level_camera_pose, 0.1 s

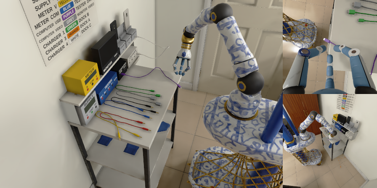R 203 864 1135, -22 84 -50, -74 19 65, 24, tips 0 -20 146, 17 10 146, -18 10 147. Base. Camera 1749, -3 67 74, 100 4 0
R551716534478584450426519565024t500500500i500500500m500500500 B500500500

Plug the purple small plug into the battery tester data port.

R552720532470575441432526568024
